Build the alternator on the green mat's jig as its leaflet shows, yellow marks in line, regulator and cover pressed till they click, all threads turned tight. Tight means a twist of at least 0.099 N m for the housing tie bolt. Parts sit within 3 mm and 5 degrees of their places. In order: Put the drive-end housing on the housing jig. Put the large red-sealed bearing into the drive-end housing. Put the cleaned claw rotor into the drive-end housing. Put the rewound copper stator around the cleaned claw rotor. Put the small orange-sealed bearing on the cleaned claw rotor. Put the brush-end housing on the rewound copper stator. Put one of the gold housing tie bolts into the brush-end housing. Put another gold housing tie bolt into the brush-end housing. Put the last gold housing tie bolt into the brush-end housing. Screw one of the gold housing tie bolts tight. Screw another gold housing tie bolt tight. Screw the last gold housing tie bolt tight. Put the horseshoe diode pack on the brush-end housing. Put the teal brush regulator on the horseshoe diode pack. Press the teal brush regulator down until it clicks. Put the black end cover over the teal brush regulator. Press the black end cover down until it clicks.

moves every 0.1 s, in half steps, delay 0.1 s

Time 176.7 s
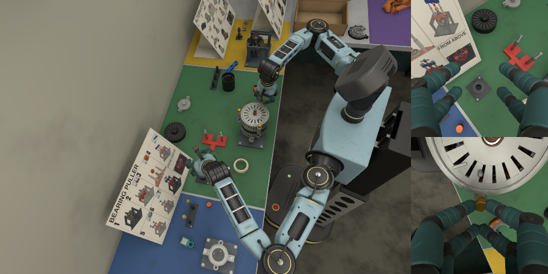C561 R542755435505600507419500558009t518489631i519514630m481505630r481494630e596708482 L464740354461574554581500558047t519532631i519468631m481468631r481532631e526705259

R513498485500630500500t500515493i500477489m500480488r500520488
R512498483498630501500
R508498483498630501500
R505498482500630500500
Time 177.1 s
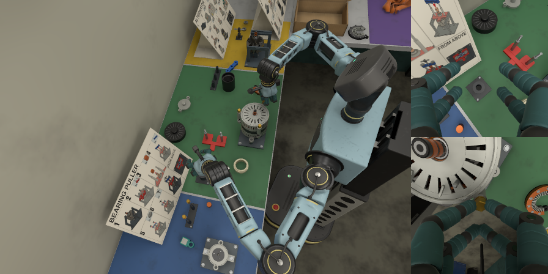C561 R544755432508600501484500599008t518489631i519514630m481505630r481494630e596709482 L464740354461574554581500558047t519532631i519468631m481468631r481532631e526705259

R502498481500630500500
R499498483500630500500
R495498485500630500500e500496500
R491498486500632500500e500494500
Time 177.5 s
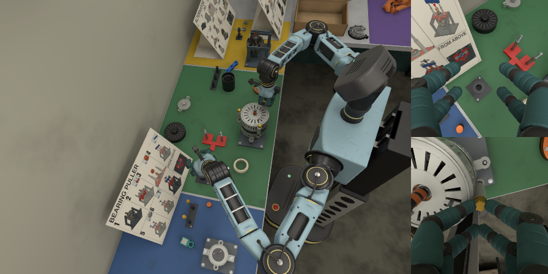C561 R543755429507600495558500581008t518489631i519513630m481505630r481494630e596709482 L464740354461574554581500558047t519532631i519468631m481468631r481532631e526705258

R492498488500624500500t500512495i500483493m500485492r500515492e500494500
R496496491501588502500t500504499i500494498m500495498r500505498
Rt500499500i500501500m500501500r500499500
Rt500498500i500504500m500503500r500497500
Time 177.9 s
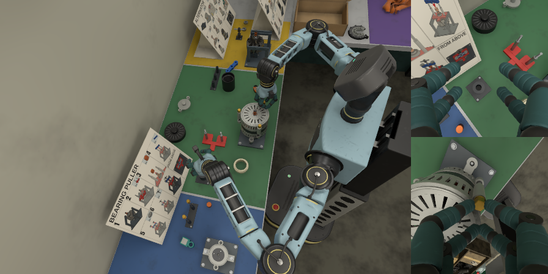C561 R541755427503600492596500530010t519487631i519513630m481506630r481494630e596708482 L464740354461574554581500558047t519532631i519468631m481468631r481532631e526705258

R504498498498504501500t500496499i500505500m500505500r500495500
Rt500495499i500507500m500510500r500491500
Rt500495500i500503501m500510501r500491501
Rt500498501i500500501
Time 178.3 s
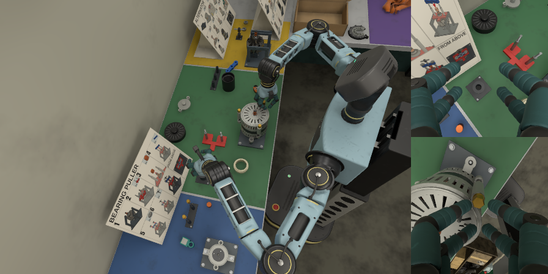C561 R541755427502600492597500526021t519482631i519519631m481513630r481487630e596708482 L464740354461574555581500558047t519532631i519468631m481468631r481532631e526705259

Ri500499500
R507498501500476500500t500501500i500499500m500502500r500498500
R513496505500434500500
R515494508500398500500r500499500
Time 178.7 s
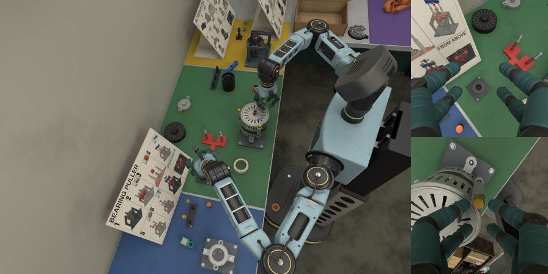C561 R541755427503600492594500534021t519481631i519519631m481518631r481482631e596708482 L464740354461574554581500558047t519532631i519468631m481468631r481532631e526705259

R517496512500378500500
R514498516500372500500
R512500516500370500500
R509500518501370502500e496496497
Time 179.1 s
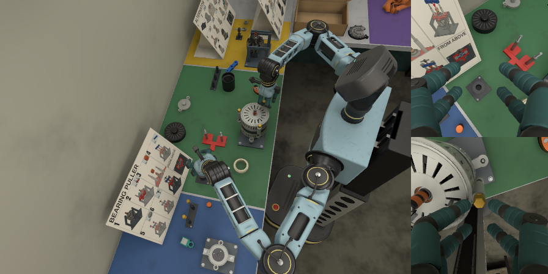C561 R543754429508600495549500587021t519482631i519519631m481518631r481482631e596709482 L464740354461574554581500558047t519532631i519468631m481468631r481532631e526705259

R505498520501370502500e500492500
R502498519500368500500
R498498519500368500500
R495500518500370500500
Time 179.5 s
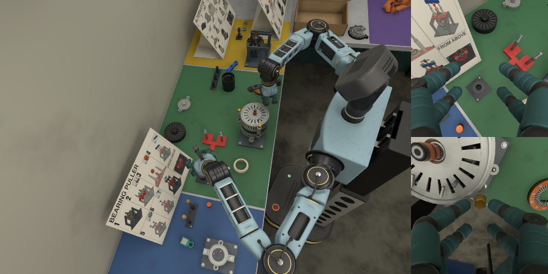C561 R544754433508600502473500596021t519482631i519519631m481518631r481482631e596708482 L464740354461574554581500558047t519532631i519468631m481468631r481532631e526705259

R490500516500370500500
R488500512500370500500
R486502509500370500500
R486504507500370500500t500505500i500495500m500495500r500504500
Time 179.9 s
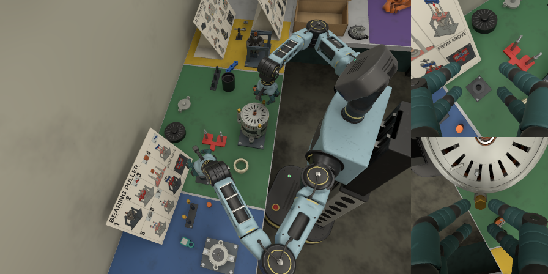C561 R542754435504600507413500549021t519482631i519519631m481518631r481482631e596709482 L464740354461574554581500558047t519532631i519468631m481468631r481532631e526705259

R484504503501370502500e503494501
R487504502501392502500t500505500i500495500r500504500
R494502501501434502500t500505500i500501500m500495500r500504500
Rt500501500i500501500m500495500r500504500
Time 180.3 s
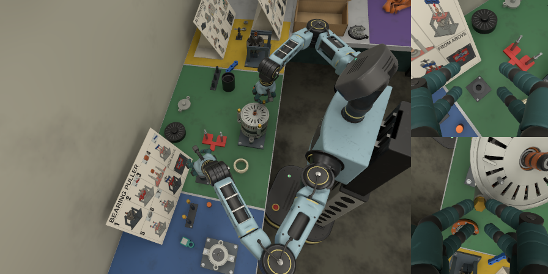C561 R539755436498600508402500480013t519486631i519515631m481514631r481486631e596708482 L464740354461574555581500558047t519532631i519468631m481468631r481532631e526704259

R502500499500494500500m500495500r500504500
Rm500495500r500504500
Rm500495500r500504500
Rm500495500r500504500
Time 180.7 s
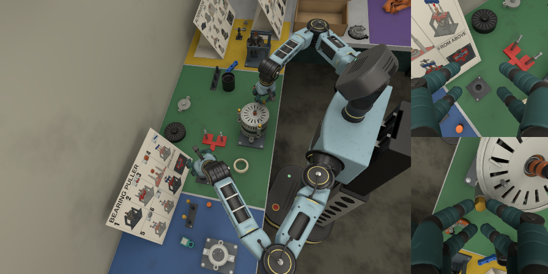C561 R538755436497600508403500474013t519486632i519516631m481508631r481490631e597708482 L464740354461574554581500558047t519532631i519468631m481468631r481532631e526704259

R502500499500502500500r500504500
R506500499500524500500t500502499i500498499m500499499r500501499
R512502501500564500500t500508497i500489496m500490495r500509495
R518502500500600500500t500514494i500481492m500482490r500518490
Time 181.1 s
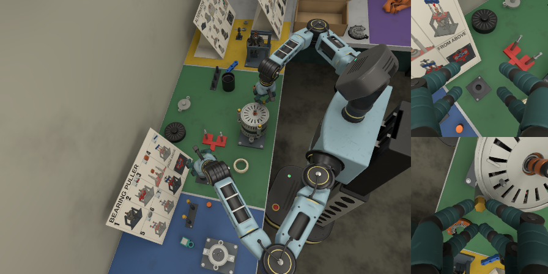C561 R539755436498600508402500482012t519487631i519515631m481506631r481492631e596708482 L464740354461574554581500558047t519532631i519468631m481468631r481532631e526704259

R519504498500620500500t500517492i500477489m500477486r500522487
R520502495500628500500t500515493i500477489
R519502493500630500500m500479487r500521488
R517500490500632500500
